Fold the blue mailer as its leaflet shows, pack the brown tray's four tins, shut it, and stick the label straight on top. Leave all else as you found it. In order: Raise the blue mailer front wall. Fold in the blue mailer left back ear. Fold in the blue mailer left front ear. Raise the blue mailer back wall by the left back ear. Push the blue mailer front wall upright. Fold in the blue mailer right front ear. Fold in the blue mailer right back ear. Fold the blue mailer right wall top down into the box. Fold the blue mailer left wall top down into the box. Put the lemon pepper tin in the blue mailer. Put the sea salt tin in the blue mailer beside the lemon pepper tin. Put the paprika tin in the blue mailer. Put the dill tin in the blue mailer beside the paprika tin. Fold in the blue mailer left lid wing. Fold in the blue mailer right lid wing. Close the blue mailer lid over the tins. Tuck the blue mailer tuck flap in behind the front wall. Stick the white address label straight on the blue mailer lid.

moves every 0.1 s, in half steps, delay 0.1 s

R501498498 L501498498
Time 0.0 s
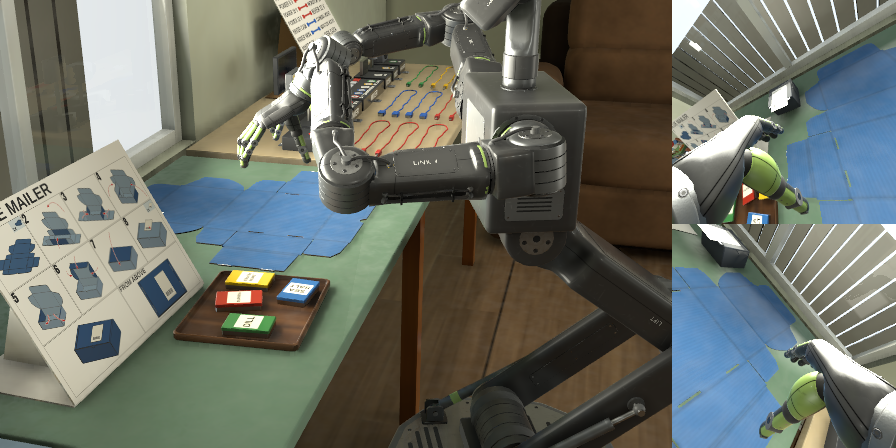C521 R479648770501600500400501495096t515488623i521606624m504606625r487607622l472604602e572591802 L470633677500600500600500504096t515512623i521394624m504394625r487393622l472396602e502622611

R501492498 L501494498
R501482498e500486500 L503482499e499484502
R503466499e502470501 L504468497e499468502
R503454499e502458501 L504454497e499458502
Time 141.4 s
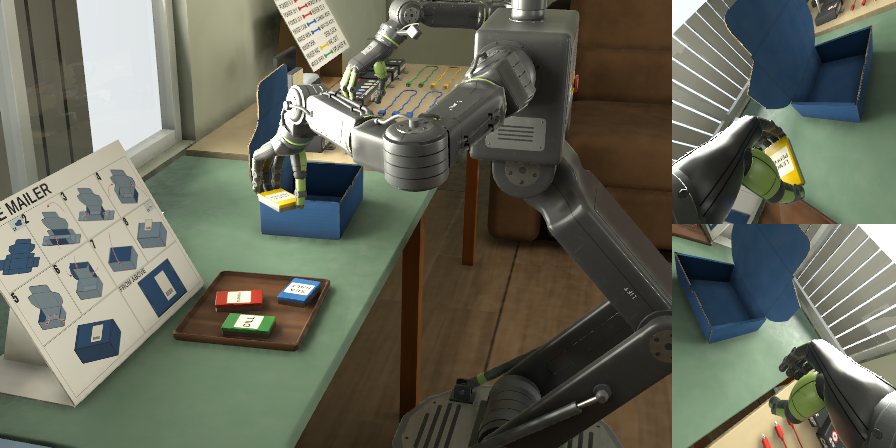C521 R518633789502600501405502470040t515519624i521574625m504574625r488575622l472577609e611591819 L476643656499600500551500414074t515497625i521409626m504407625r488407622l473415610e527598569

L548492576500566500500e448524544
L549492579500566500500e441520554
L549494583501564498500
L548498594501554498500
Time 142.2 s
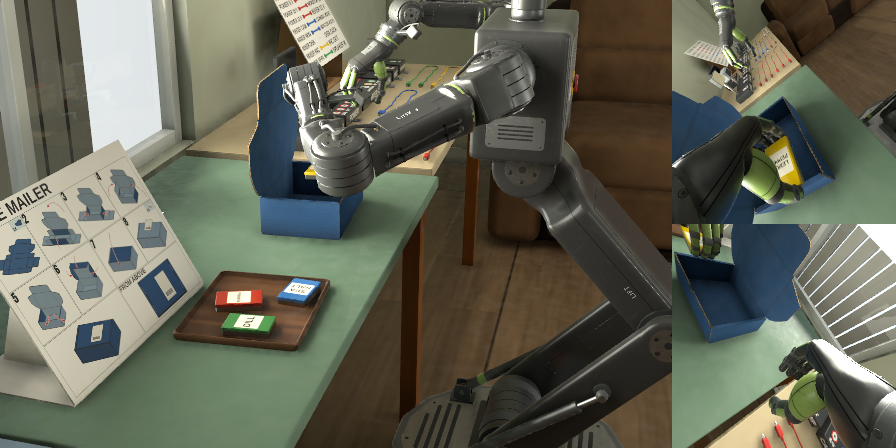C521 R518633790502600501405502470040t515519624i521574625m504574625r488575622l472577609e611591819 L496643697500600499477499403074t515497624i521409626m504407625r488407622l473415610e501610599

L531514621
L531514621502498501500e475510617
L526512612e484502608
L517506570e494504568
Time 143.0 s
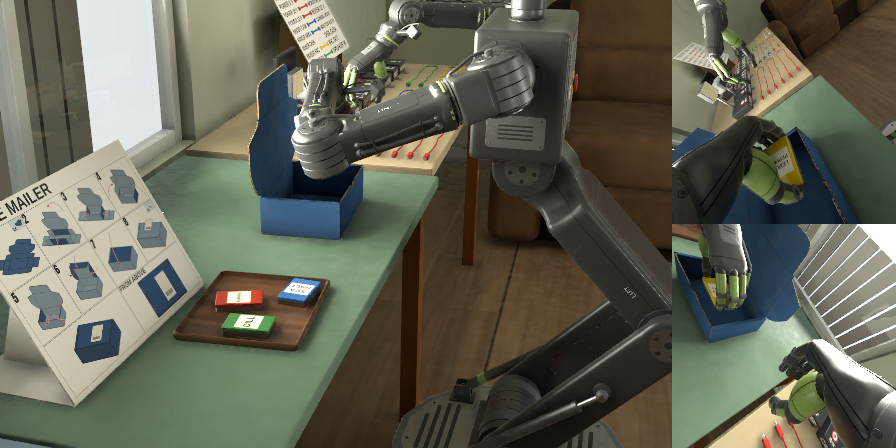C521 R518633789502600501405502470040t515519624i521574625m504574625r488575622l472577609e611591819 L503647729500600500477500403074t515497624i521409626m504407625r488407622l473414610e493614633

hold
L492528494
L485558490
L489572490
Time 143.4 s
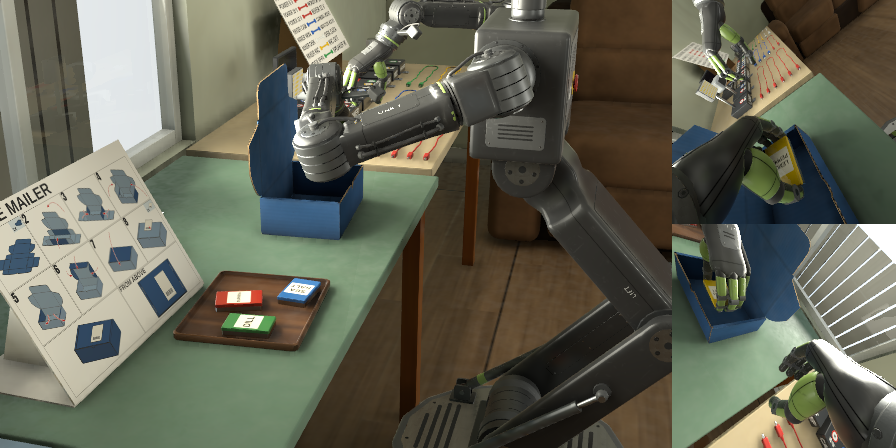C521 R518633790501600501405502470040t515519624i521574625m504574625r488575622l472577609e611591819 L502652729500600500477500403074t515497624i521409626m504407625r488407622l473414610e493615632

L495572496
L501574498
L501570498t501469498i499517500m501509499r500504500
L502554496
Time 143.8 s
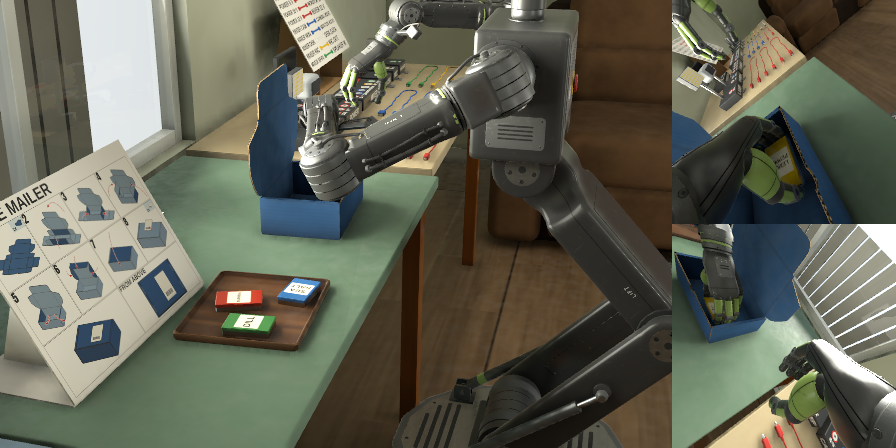C521 R518633790502600501405502470040t515519624i521574625m504574625r488575622l472577609e611591819 L501668729500600500478500403074t515497624i521409626m504407625r488407622l473414610e496623630

L502534496
L501514498
L501502498
hold
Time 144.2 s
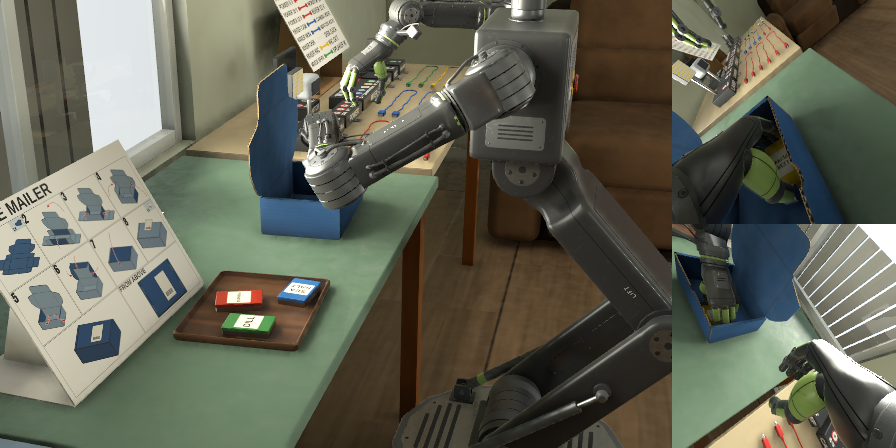C521 R518633790502600501405502470040t515519624i521574625m504574625r488575622l472577609e611591819 L501674728500600500478500403074t515498625i521409626m505408625r488407621l473414610e499627630

hold
Lt500484500i499508500m500505500r500502500l500499500
Lt500500499i500501500m500501500r500501500l500501500
Lt500502500i500498500m500498500r500498500l500498499
Lt500504500i500496500m500496500r500496500l500496499
Lm500496500r500496500l500497499
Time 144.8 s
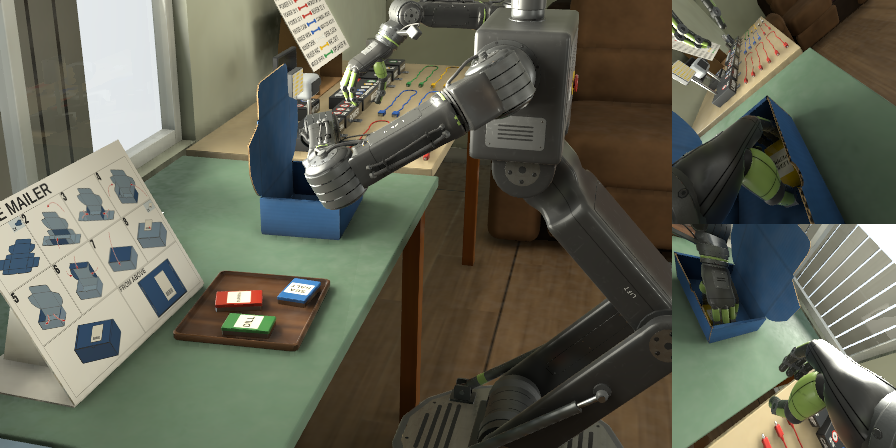C521 R518633790502600501405502470040t515519624i521574625m504574625r488575622l472577609e611591819 L501674728500600500478500403079t515501624i521407626m505406625r488406621l473413610e499627630

Ll500498499
Lt500501500i500499500l499494498
Li500499500l500494498
Li500499500l500495498
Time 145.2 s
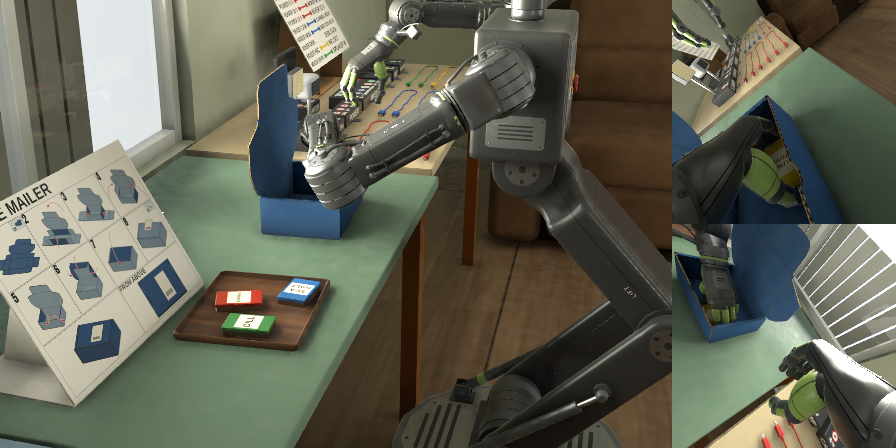C521 R518633790502600501405502470040t515519624i521574625m504574625r488575622l472577609e611591819 L501674728500600500478500403085t515503624i521404626m505403625r487402621l472407608e499627630

Lm499500500l500497499
L501470498
L501420498
L498388490e473444496
L496384471
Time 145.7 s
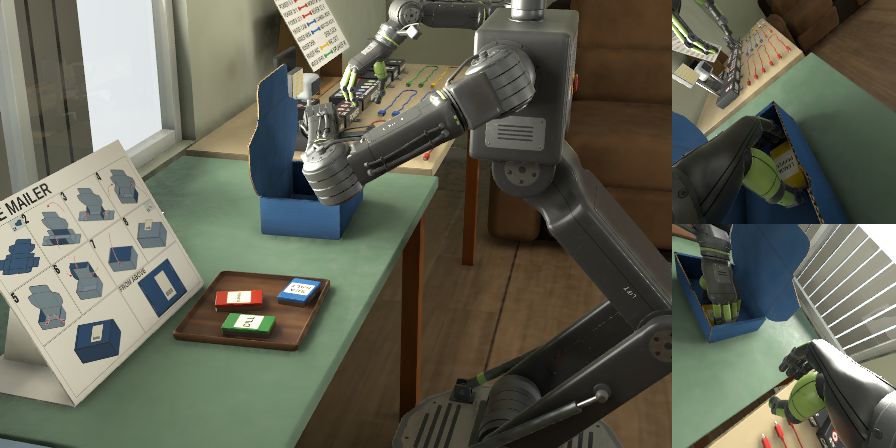C521 R518633790502600501405502470040t515519624i521574625m504574625r488575622l472577609e611591819 L501667728500600500478500403085t515503624i521403626m504403625r487402621l472403606e497624630

L488406441
L480442406
L476468387
L473476379
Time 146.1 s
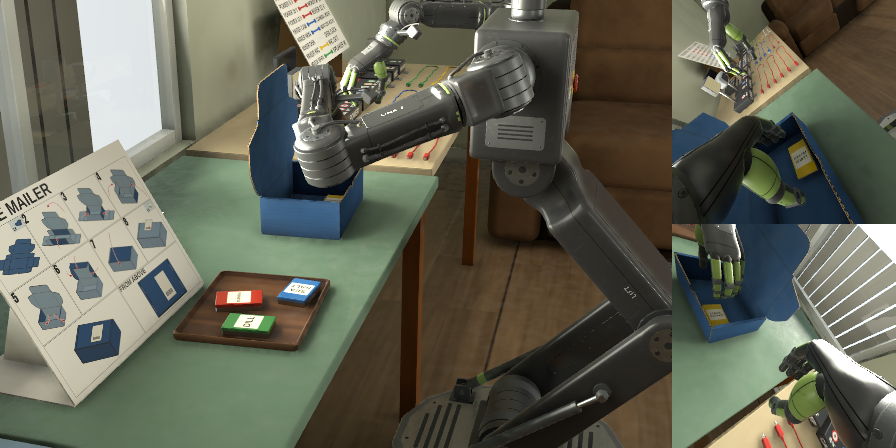C521 R518633790502600501405502470040t515519624i521574625m504574625r488575622l472577609e611591819 L498648717499600500478500403085t515503624i521403626m504403625r487402621l472402606e494614619

L474478377
L474478377
L476482378
L479490377498502499500e558466406
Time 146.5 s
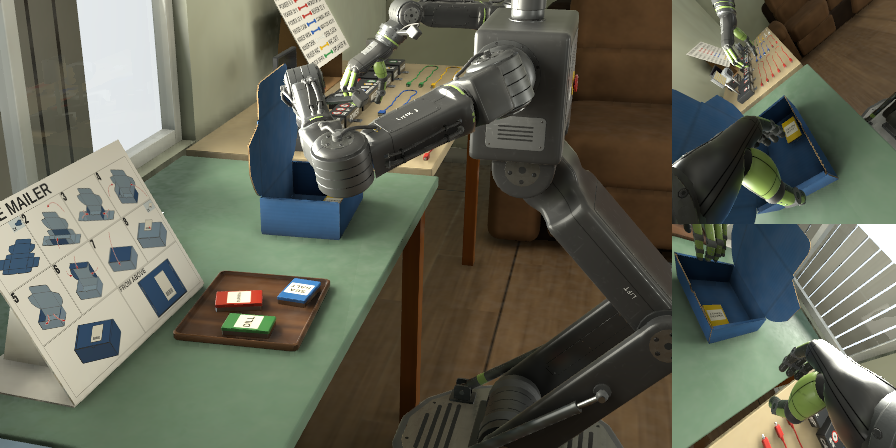C521 R518633789501600501405502470040t515519624i521574625m504574625r488575622l472577609e611591819 L493643691499600501478500403085t515503624i521403626m504403625r487402621l472402606e502610596

L481498376498504499500
L486504376498506499500
L487506374498506499500
L486506376500504500500
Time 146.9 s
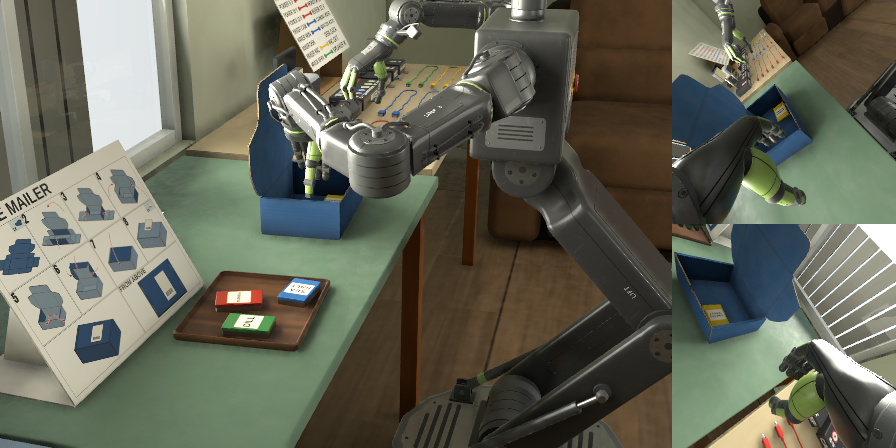C521 R518633789502600501405502470040t515519624i521574625m504574625r488575622l472577609e611591819 L489642665499600500475500403085t515503624i521403626m504403625r487402621l472402606e516603577

L486506376500504500500
L489506375498506499500
L489510379498506499500
L488518381498506499500
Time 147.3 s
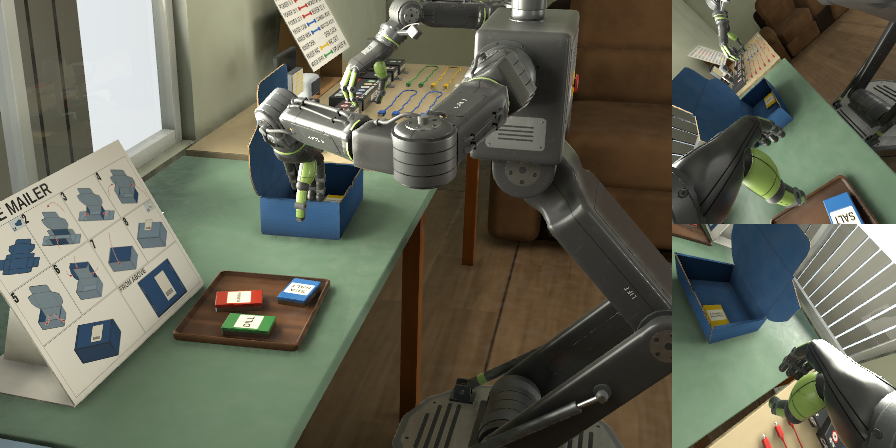C521 R518633789502600501405502470040t515519624i521574625m504574625r488575622l472577609e611591819 L486643639499600501472501404085t515503624i521403626m504403625r487402621l472402606e531595566

L490544404
L493584446
L497584479498502499500
L500544496
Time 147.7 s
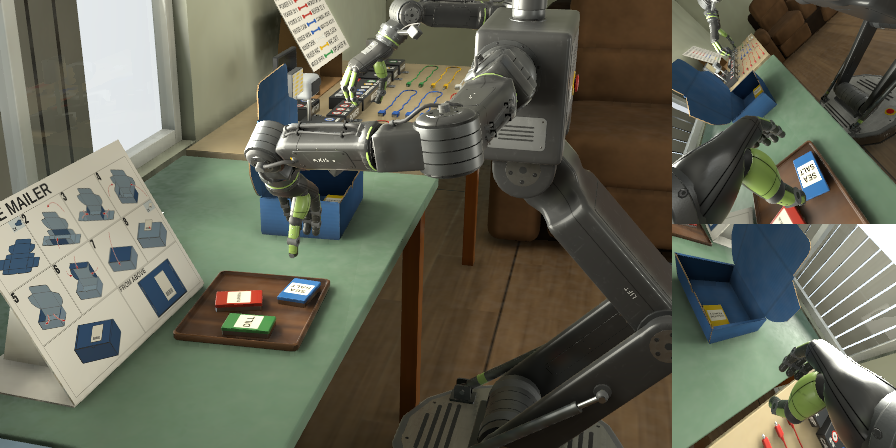C521 R518633789501600501405502470040t515519624i521574625m504574625r488575622l472577609e611591819 L484654619500600501469501405085t515503624i521403626m504403625r487402621l472402606e537592563

hold
L502498501499500502500
hold
hold
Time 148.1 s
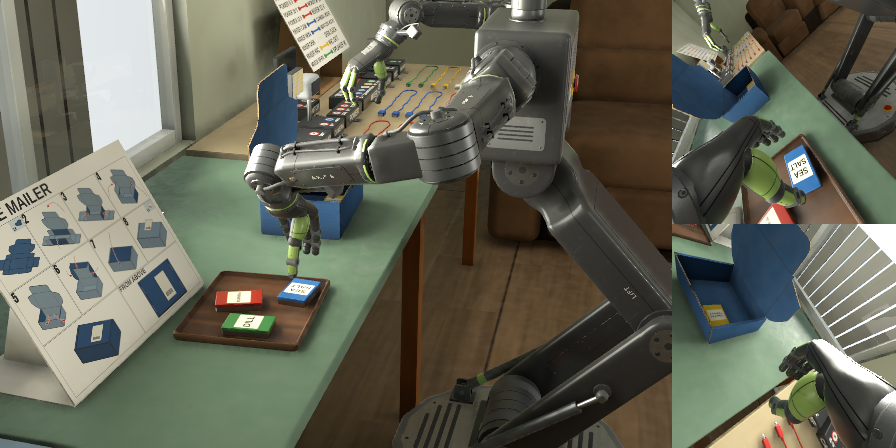C521 R518633789502600501405502470040t515519624i521574625m504574625r488575622l472577609e611591819 L483660618500600500469500405085t515503624i521403626m504403625r487402621l472402606e536593563

hold
hold
L499498502
hold
L501498503
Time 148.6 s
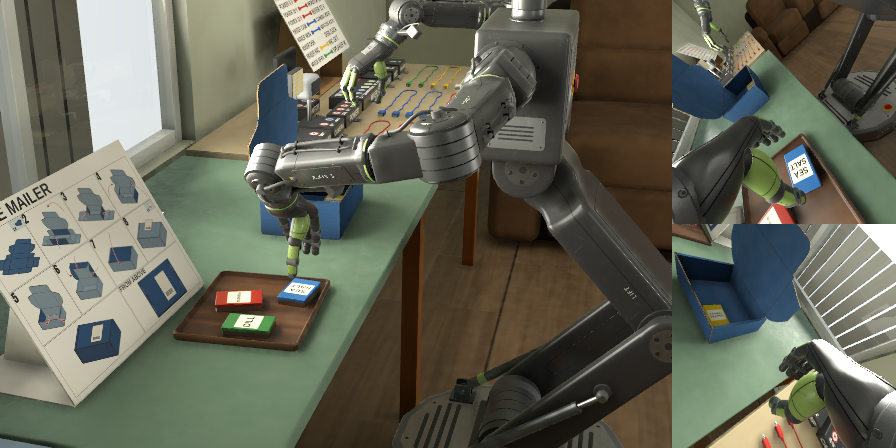C521 R518633789502600501405502470040t515519624i521574625m504574625r488575622l472577609e611591819 L483660618500600500469500405085t515503624i521403626m504403625r487402621l472402606e536593563

hold
hold
L500518496500506500500t500504500i500496500m500496500r500496500l500496498
L501538494500510500500
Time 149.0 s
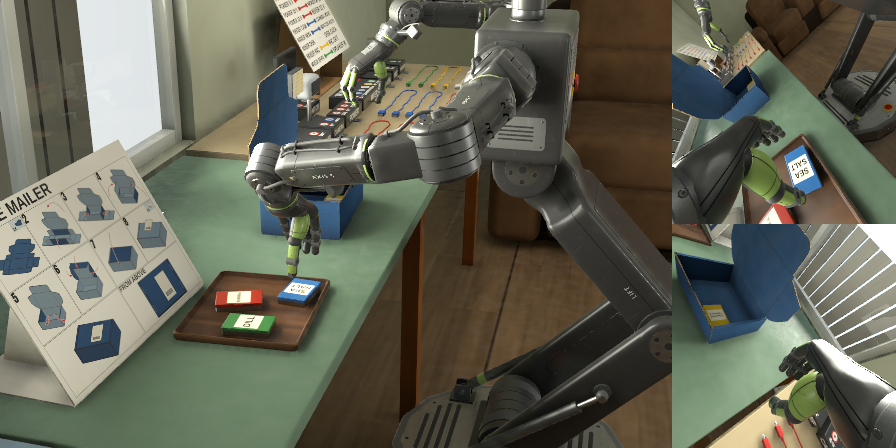C521 R518633789502600501405502470040t515519624i521574625m504574625r488575622l472577609e611591819 L483660618499600500468500405085t515503624i521403626m504403625r487402621l472402606e536593563

L500548496i500497500
L501544498
L501534498
L502522501
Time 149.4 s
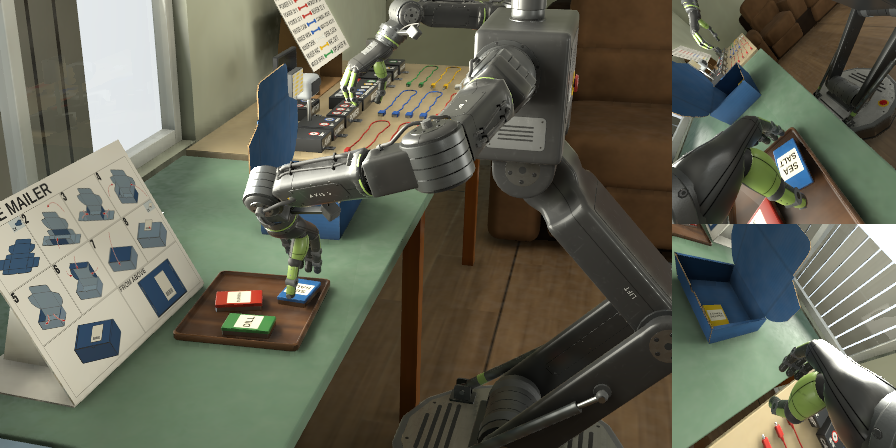C521 R518633789502600501405502470040t515519624i521574625m504574625r488575622l472577609e611591819 L483670618500600500465500407093t515507624i521399626m504399625r487399621l472399604e534597565

L500510500
hold
L498498490
L496498485
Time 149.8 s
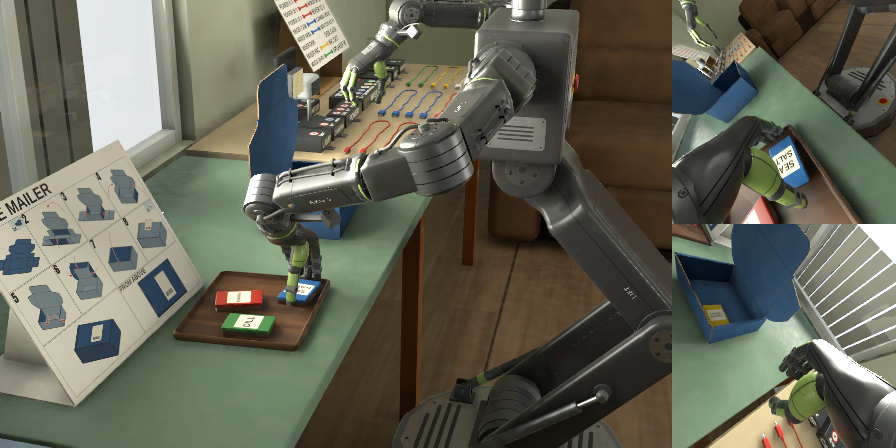C521 R518633789502600501405502470040t515519624i521574625m504574625r488575622l472577609e611591819 L483672617500600500464500407093t515507624i521399626m504399625r487399621l472399604e533598565

L497498488
hold
L502498505
L504498511
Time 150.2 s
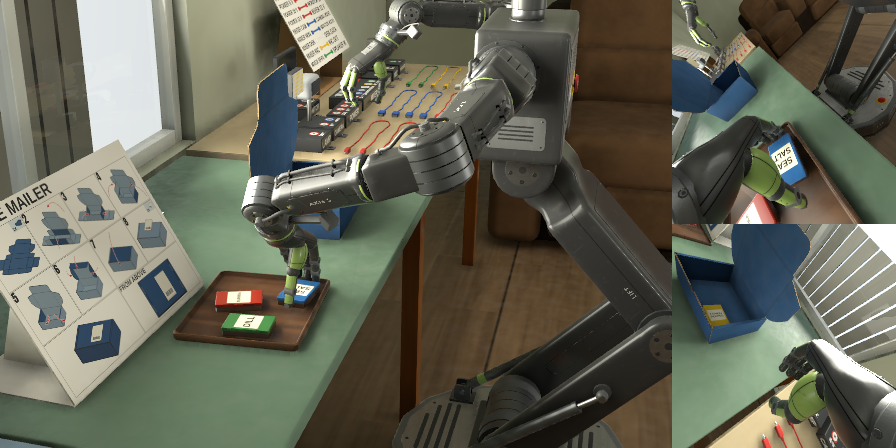C521 R518633789502600501405502470040t515519624i521574625m504574625r488575622l472577609e611591819 L482672615500600500465500406093t515507624i521399626m504399625r487399621l472399604e534598565

L503506508
L501512503
L500510500
hold
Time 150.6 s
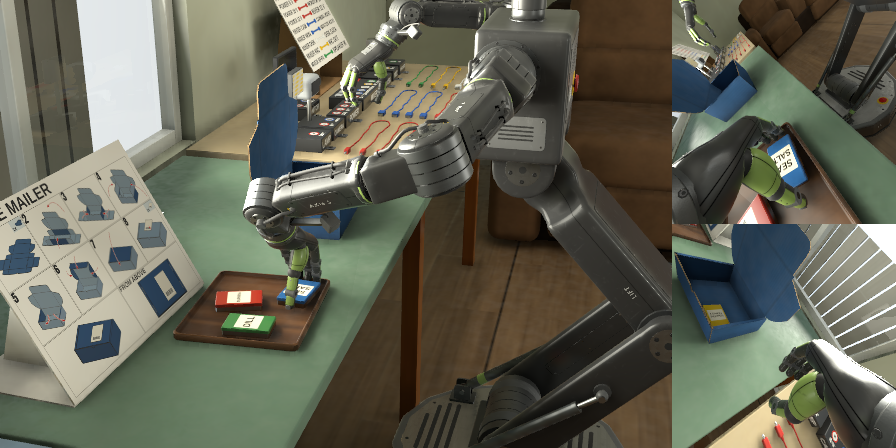C521 R518633789502600501405502470040t515519624i521574625m504574625r488575622l472577609e611591819 L483674617500600500465500406093t515507624i521399626m504399625r487399621l472399604e533599565

hold
hold
L502498501t500488500i500512500m500512500r500512500l500509504
Lt500487500
Lt500489500i500509499m500512500r500512500l500509504
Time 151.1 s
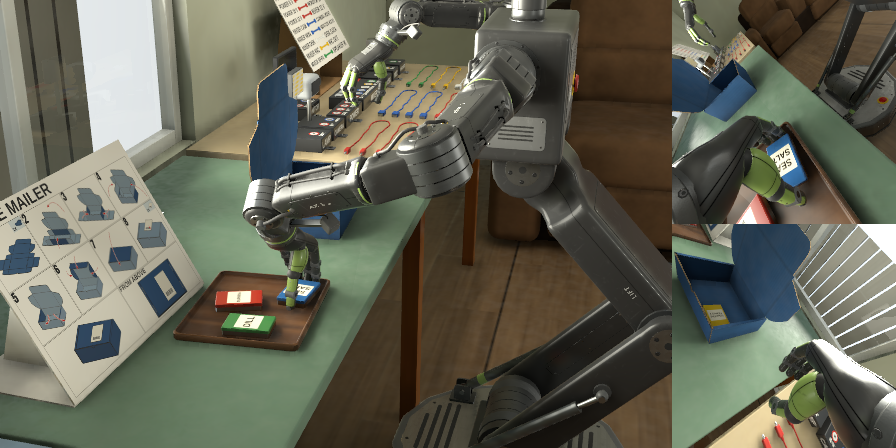C521 R518633789502600501405502470040t515519624i521574625m504574625r488575622l472577609e611591819 L483674617500600500465500407080t515501625i521406626m504406625r487405622l472404606e533599565

Lt500499500i500498500m501500500r500501500
Lt500487501i500502501m500501500r500501500
Lt501475500i500509501m500504500r500502500
Lt501469499i500514501m500508500
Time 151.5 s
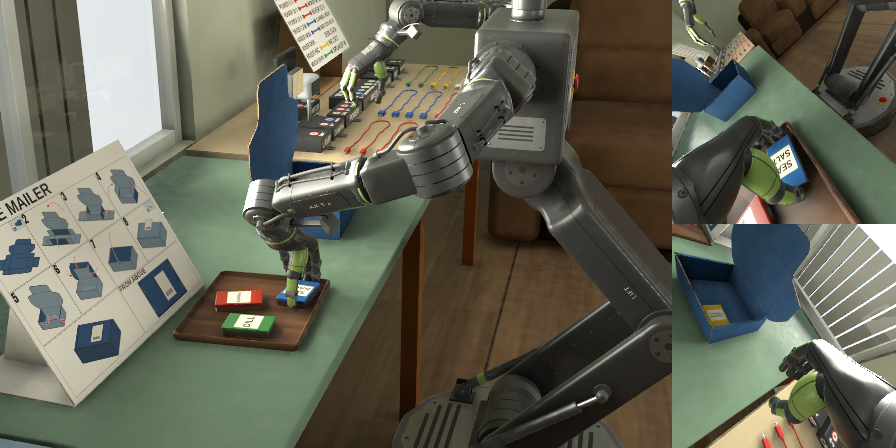C521 R518633789502600501405502470040t515519624i521574625m504574625r488575622l472577609e611591819 L483674617500600500465500406076t516499624i521407626m504408625r487408621l472410609e533599565

Lm500509499r501505500
Lt500470498i500516500m501511499l500501500
hold
Lt499471497
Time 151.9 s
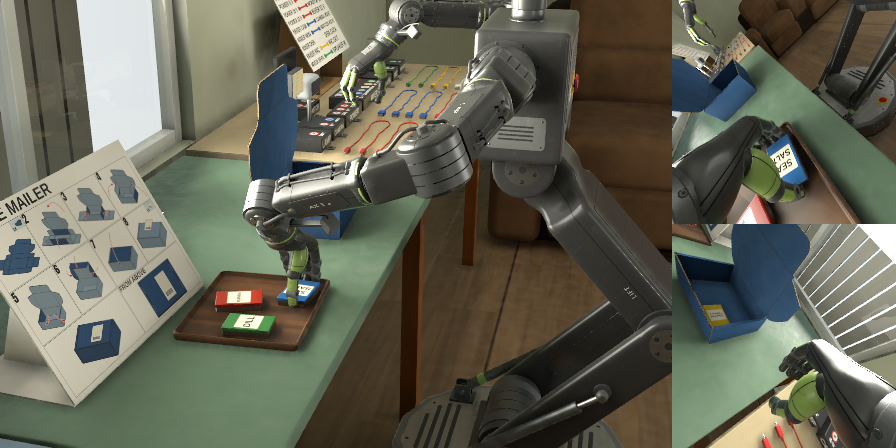C521 R518633789502600501405502470040t515519624i521574625m504574625r488575622l472577609e611591819 L483674617500600500465500406074t516497625i521408626m504408625r488408621l472411609e533599565

hold
hold
hold
hold
L502442501
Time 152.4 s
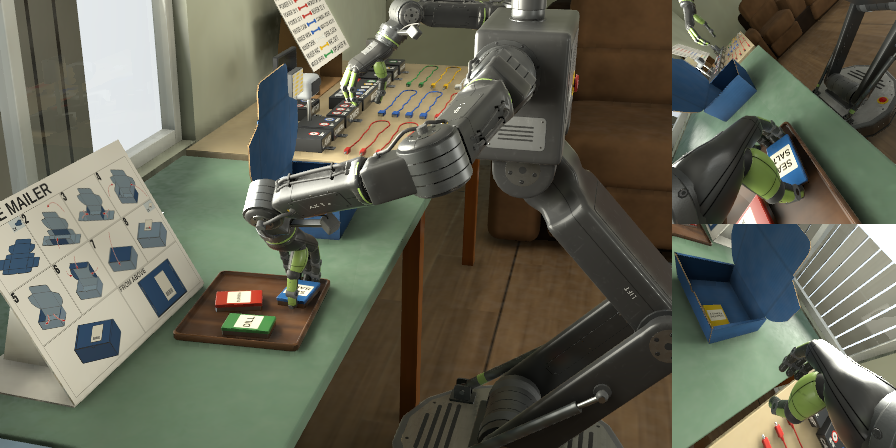C521 R518633789502600501405502470040t515519624i521574625m504574625r488575622l472577609e611591819 L483674617500600500465500406074t516497624i521408626m504408625r488408621l472411609e533599565

L501388503
L503368512500498500500
L507380532500496500500
L509416569500494500500
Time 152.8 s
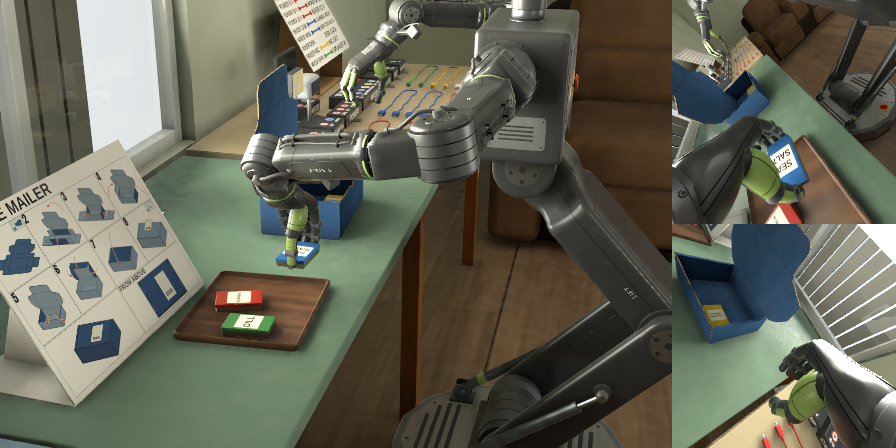C521 R518633789502600501405502470040t515519624i521574625m504574625r488575622l472577609e611591819 L483653619499600500465500406074t516497624i521408626m504408625r488408621l472411609e536593563

L514456606501492498500e465516517
L515480627501492498500e449528529
L515488631500492500500e440534538
L517492632502492501500e436538545
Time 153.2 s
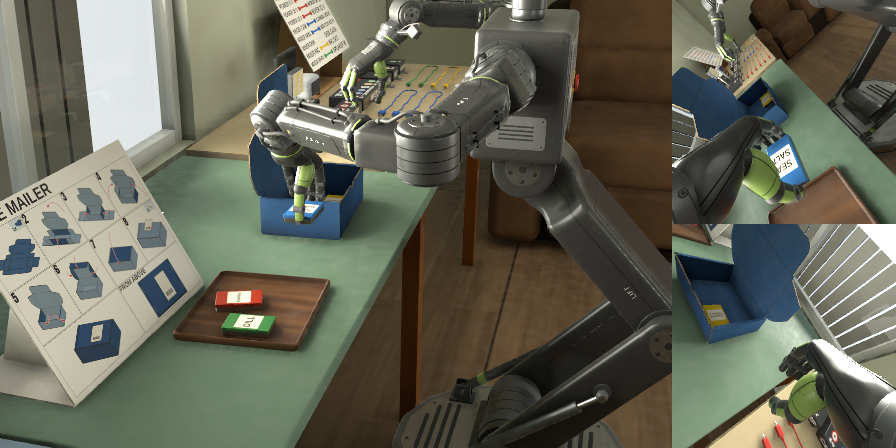C521 R518633789502600501405502470040t515519624i521574625m504574625r488575622l472577609e611590819 L486643641500600500470499405074t516497624i521408626m504408625r488408621l472411609e530595566

L516490629502492501500e431536556
L518490630502494501500e424534570
L517492632502494501500
L512498629502494501500
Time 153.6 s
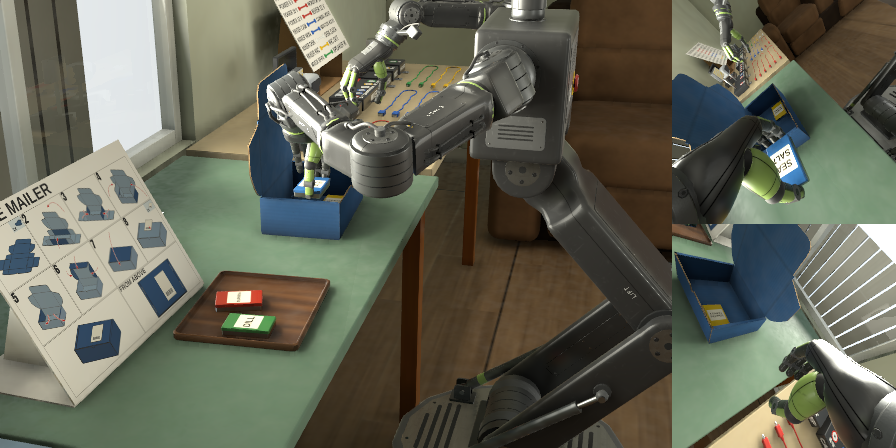C521 R518633789502600501405502470040t515519624i521574625m504574625r488575622l472577609e611591819 L489642669500600499475499403074t516497624i521408626m504408625r488408621l472411609e515603578

L504502631502494501500
L498506630
L493510627
L490514628e457512619
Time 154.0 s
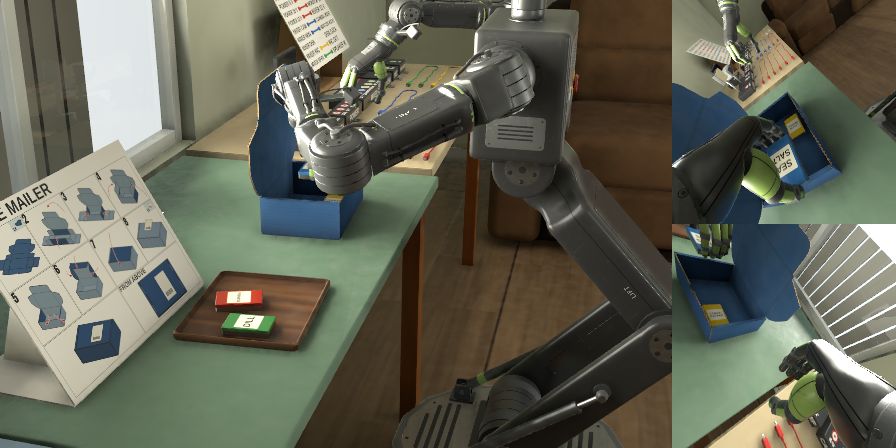C521 R518633790502600501405502470040t515519624i521574625m504574625r488575622l472577609e611591819 L490643698500600499478499402074t516497624i521408626m504408625r488408621l472411609e500610600

L490516628e467506620
L491514626502500501500e477506622
L491514617e487504616
L494510573
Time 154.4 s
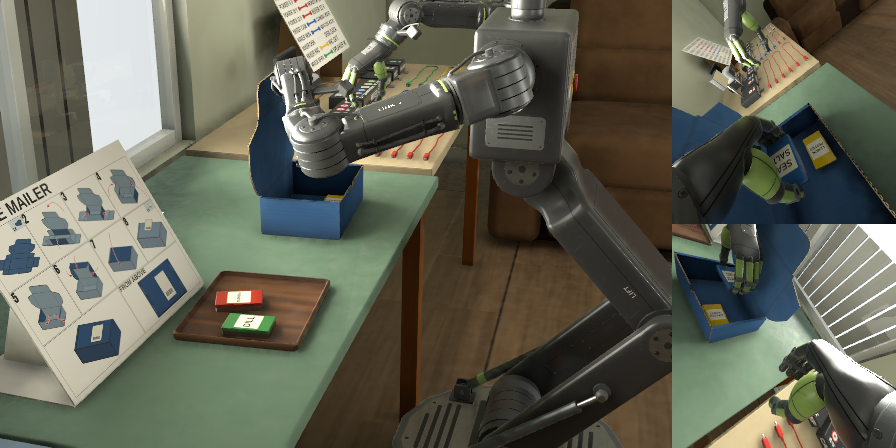C521 R518633790502600501405502470040t515519624i521574625m504574625r488575622l472577609e611590819 L488646726500600499478499403074t516497624i521408626m504408625r488408621l472411609e492612627

L498502523t498470498i499515500m500510499
hold
L499498493
hold
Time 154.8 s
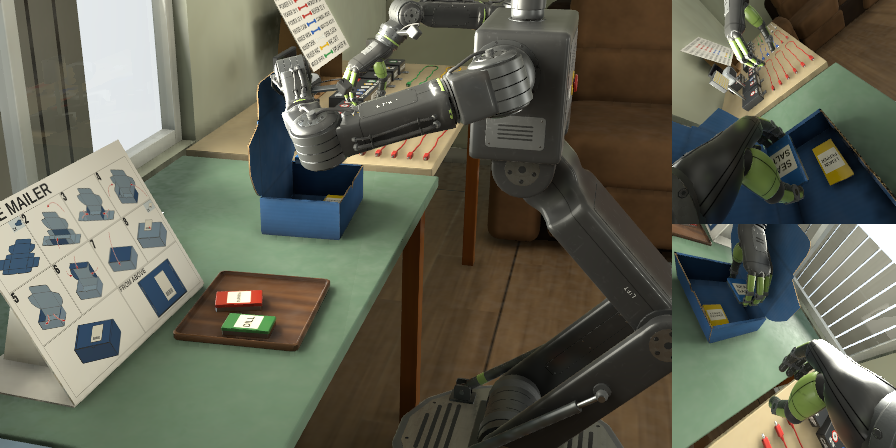C521 R518633789502600501405502470040t515519624i521574625m504574625r488575622l472577609e611591819 L487647732500600500478500402074t514498624i521409626m504408625r488408621l472411609e492612636

hold
Lt501469497i500514500
L500498496
hold
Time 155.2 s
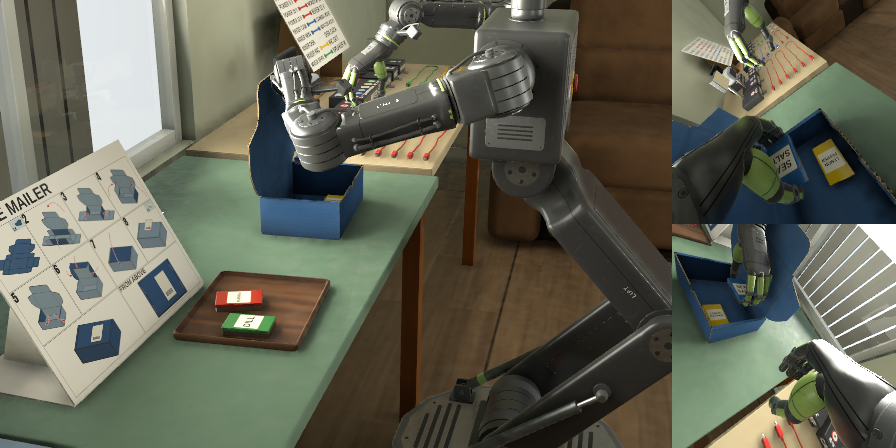C521 R518633790502600501405502470040t515519624i521574625m504574625r488575622l472577609e611591819 L487647732499600500478500402074t514498624i521409626m504408625r488408621l472411609e492612636

hold
hold
L498530499t501470498
L496560500
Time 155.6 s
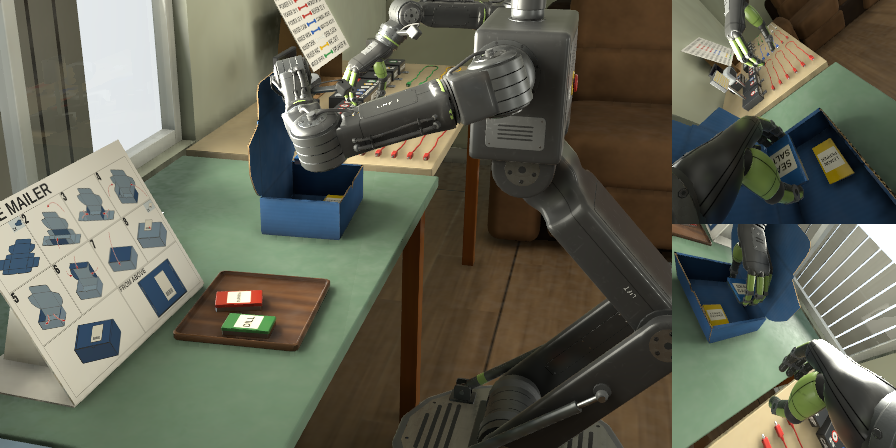C521 R518633790502600501405502470040t515519624i521574625m504574625r488575622l472577609e611591819 L487648732499600500478500402074t514497624i521408626m504408625r488408621l472411609e492612635

L498576499
L501572498
L502572496
L502568496
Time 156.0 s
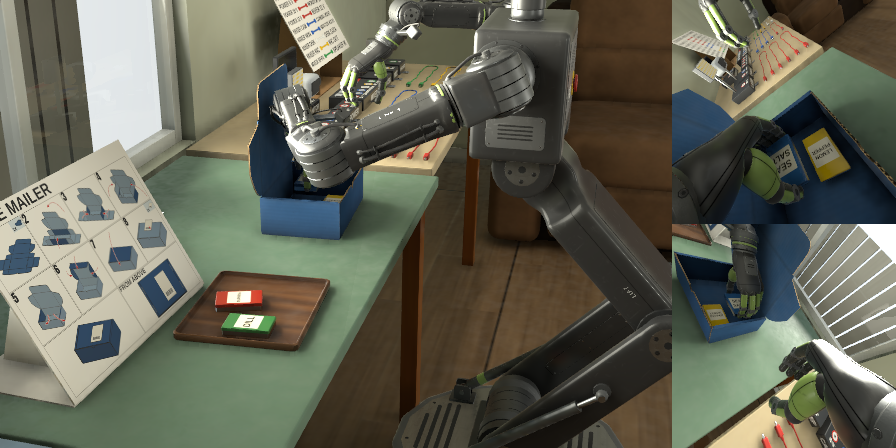C521 R518633790502600501405502470040t515519624i521574625m504574625r488575622l472577609e611591819 L486664732500600500478500402074t515498624i521408626m504408625r488408621l472411609e494619636

L501552498
L501534498
L501514498
L502502496t502470498
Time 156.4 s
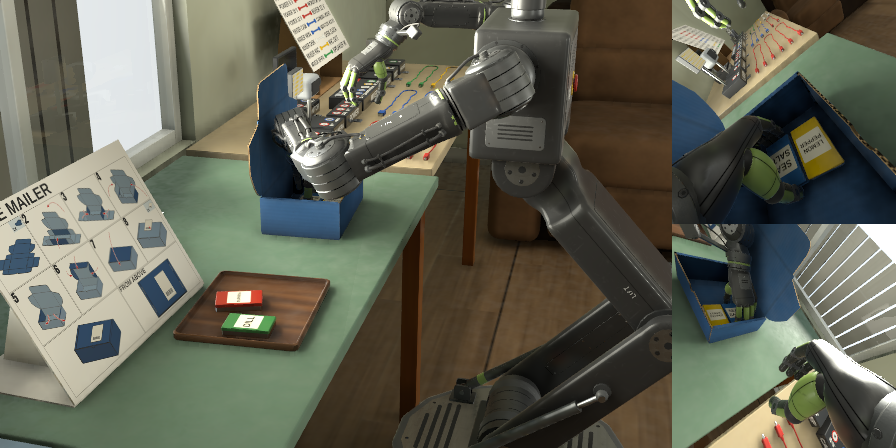C521 R518633790502600501405502470040t515519624i521574625m504574625r488575622l472577609e611591819 L486674732500600500478500402074t514498624i521409626m504408625r488408621l472411609e497625636

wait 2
Lt501477500i499511501m500507500r500504500
Lt500492500i500504500m500502500r500501500
Lt500501500i500499500m500499500r500499500l500499500
Lt500503500i500497500m500497500r500497500
Lt500504500i500496500m500496500r500496500l500497499
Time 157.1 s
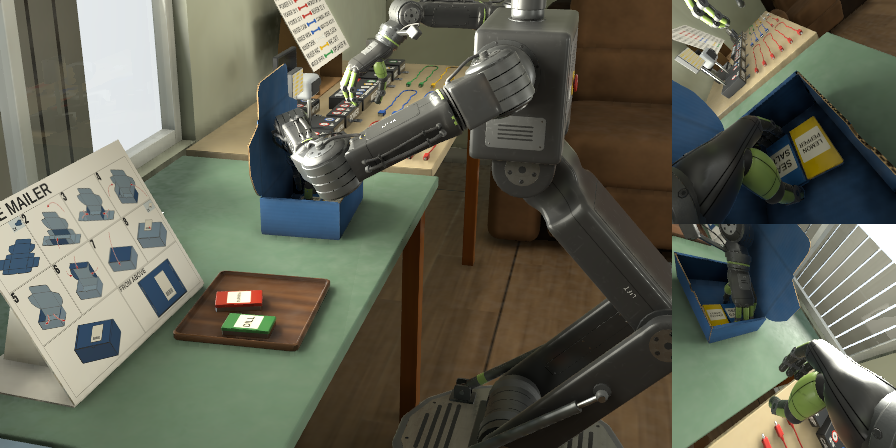C521 R518633790502600501405502470040t515519624i521574625m504574625r488575622l472577609e611591819 L486674732499600500478500402077t515499624i521407625m504407625r488407621l472410609e497625636

Ll500497499
Li500499500r500497500l500493497
Lr500499500
L501490498
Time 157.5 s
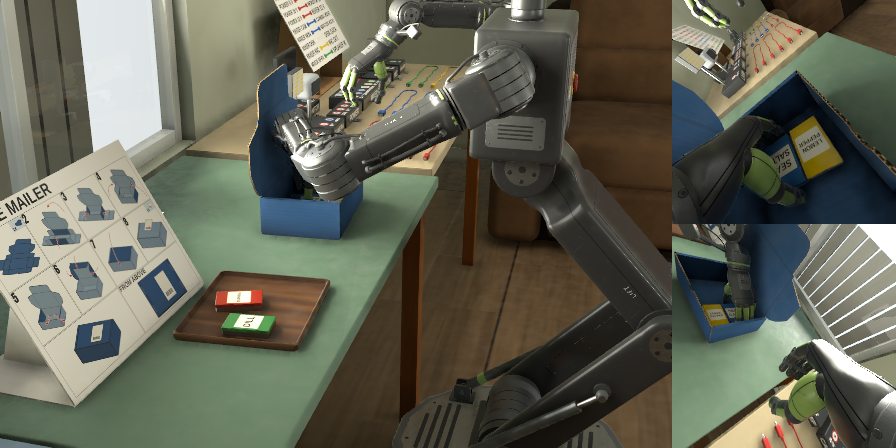C521 R518633790502600501405502470040t515519624i521574625m504574625r488575622l472577609e611591819 L486674732500600500478500402084t515503624i521404626m504403625r488403621l472405607e497625636

L500444500e487470500
L500394496e476448495
L501378474e476444480
L506392445e485454453
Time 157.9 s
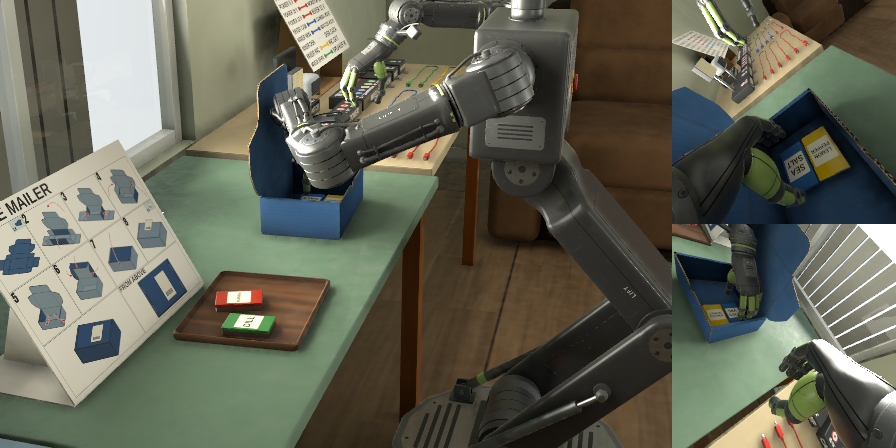C521 R518633790502600501405502470040t515519624i521574625m504574625r488575622l472577609e611590819 L486660731499600500478500402084t515503624i521404626m504403625r488403621l473404607e495619635

L508424409e497468419
L510458381e511480392
L512474368
L512476368
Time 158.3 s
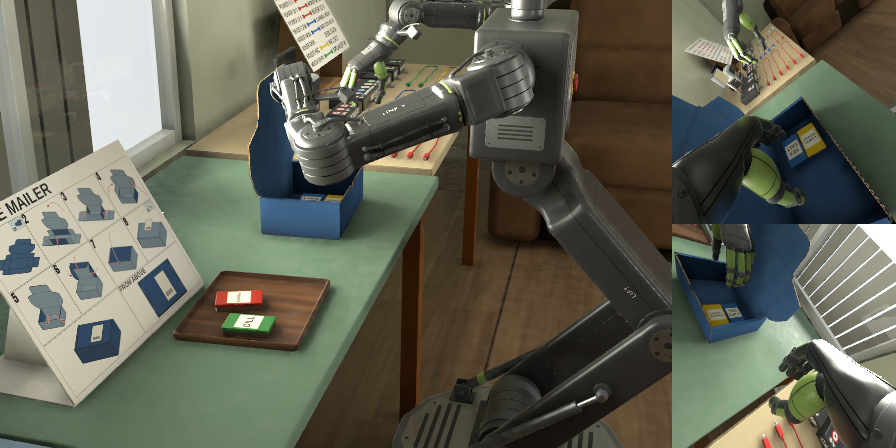C521 R518633790502600501405502470040t515519624i521574625m504574625r488575622l472577609e611591819 L488646711499600501478500402084t515503624i521404626m504403625r488403621l473404607e494612618

L509478369499498497500
L502480370499490497500
L487488374498468499500
L471496384498448499500
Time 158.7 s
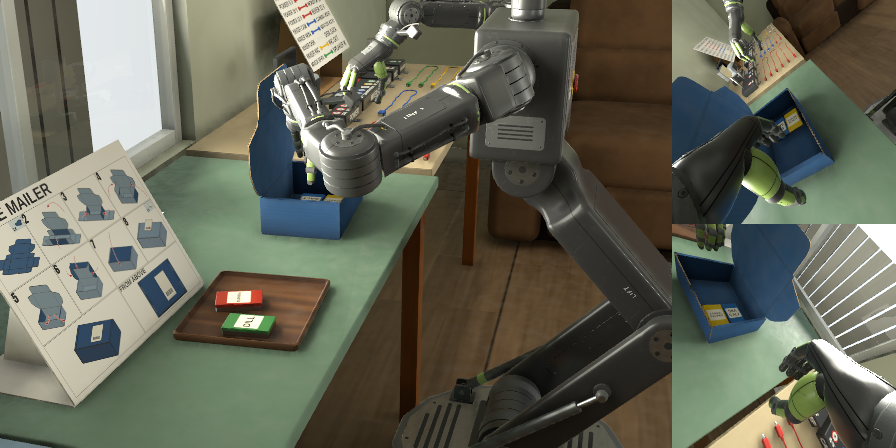C521 R518633790502600501405502470040t515519624i521574625m504574625r488575622l472577609e611590819 L488642683499600501484500401084t515503624i521404626m504403625r488403621l473404607e504608593

L463502396500436500500
L459504405500434500500
L458504411500432500500
L457502413500432500500
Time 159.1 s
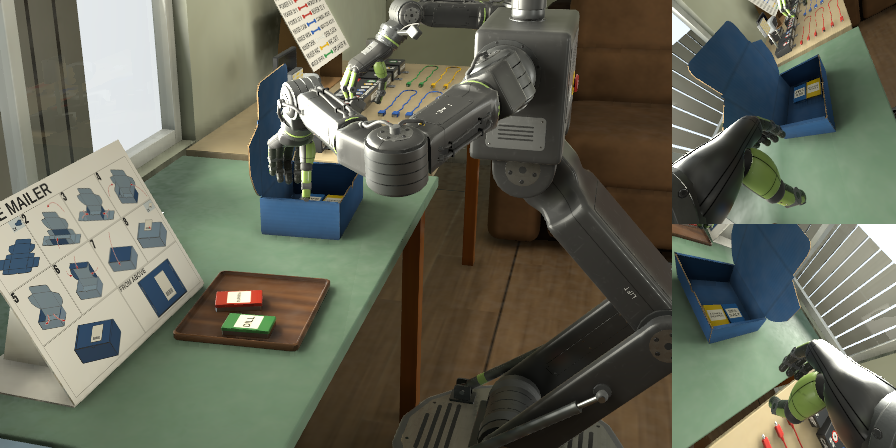C521 R518633789502600501405502470040t515519624i521574625m504574625r488575622l472577609e611590819 L480642662499600500531501405084t515503624i521404626m504403625r488403621l473404607e520601574

L457502413500432500500
L458502411500434500500
L458502411500432500500
L458502411500432500500
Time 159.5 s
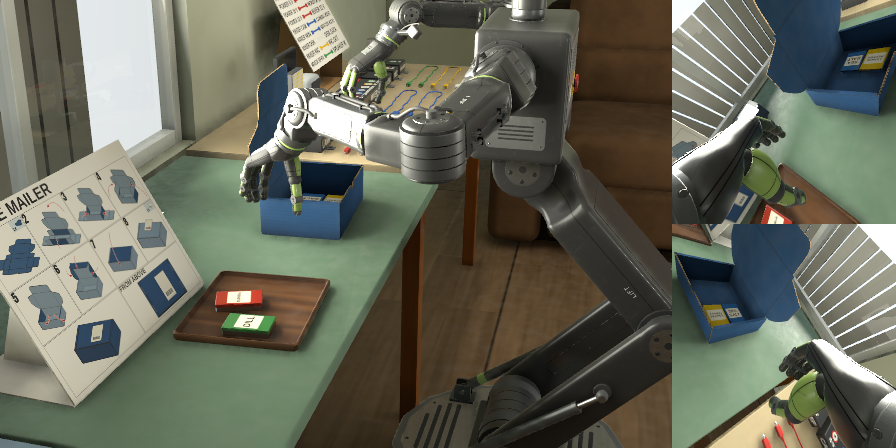C521 R518633789502600501405502470040t515519624i521574625m504574625r488575622l472577609e611590819 L471643643500600501573501432084t515503624i521404626m504403625r488403621l473404607e532594565

L457504413498432499500
L457504413498432499500
L457508413499432502500
L461522419499436502500
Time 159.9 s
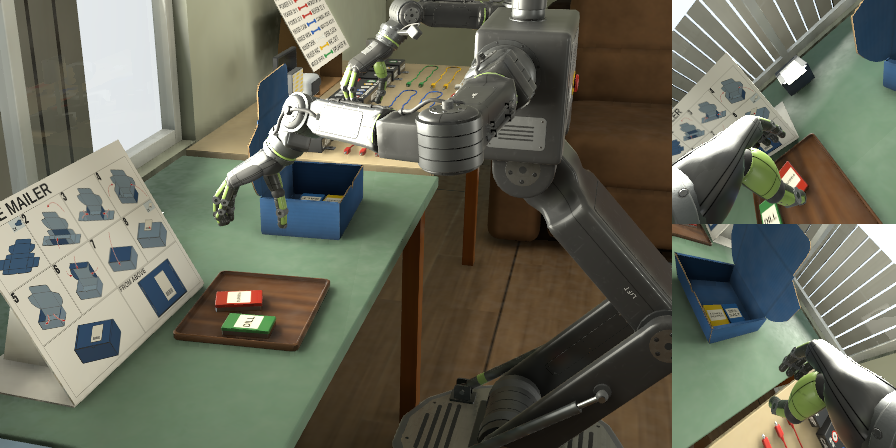C521 R518633789502600501405502470040t515519624i521574625m504574625r488575622l472577609e611590819 L461644624500600500597500476084t515503624i521404626m504403625r488403621l473404607e538590562

L472564442500454500500
L484594468500474500500
L494570488
L499526497
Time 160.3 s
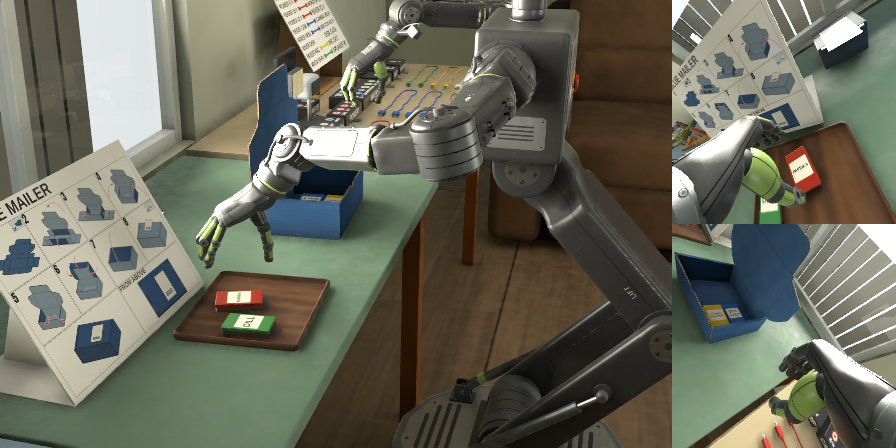C521 R518633789502600501405502470040t515519624i521574625m504574625r488575622l472577609e611590819 L456658613500600501600500505084t515503624i521404626m504403625r488403621l473404607e537592563

hold
hold
hold
hold
hold
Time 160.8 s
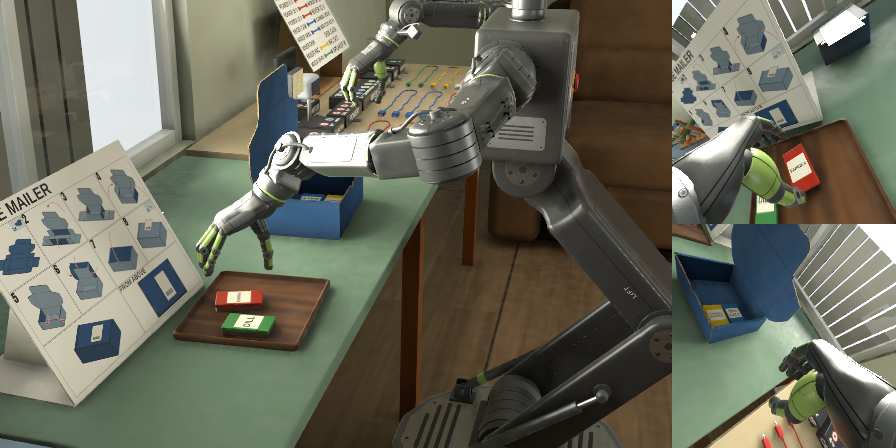C521 R518633789502600501405502470040t515519624i521574625m504574625r488575622l472577609e611590819 L456660613500600500600500505084t515503624i521404626m504403625r488403621l473404607e536593563

L501498503
hold
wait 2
L503522499t500505500i500495500m500495500r500495500l499495498
L504546500
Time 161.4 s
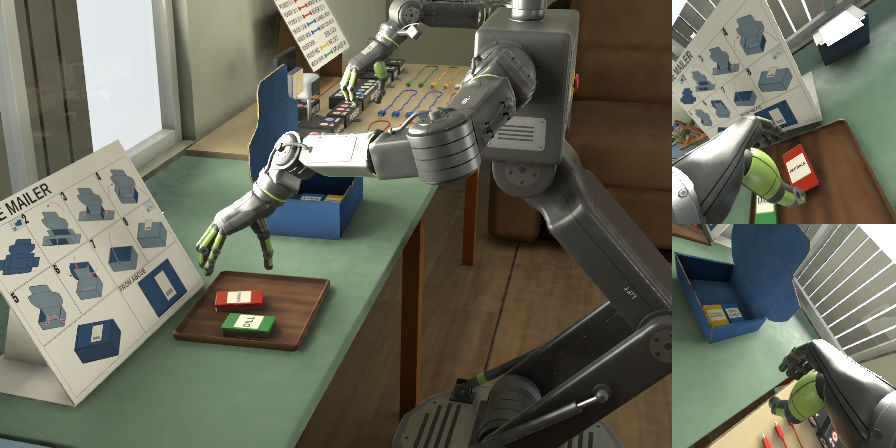C521 R518633789502600501405502470040t515519624i521574625m504574625r488575622l472577609e611590819 L456660614500600500600500505084t515503624i521404626m504403625r488403621l473404607e536594563

L504558500t500503500
L500552500
L500540500
L500522500
